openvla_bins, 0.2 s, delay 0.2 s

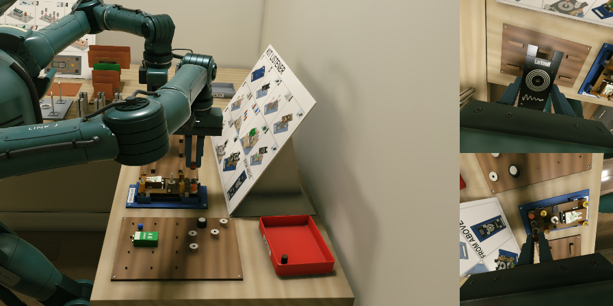R -80 18 1053, -8 88 46, -99 -3 -12, 10. L -179 -103 1202, -7 88 46, 9 47 -88, 57. Base. Camera 584, 7 -89 -46

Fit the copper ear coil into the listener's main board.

128 129 128 128 128 128 0 128 128 128 128 128 128 119 128 128 128
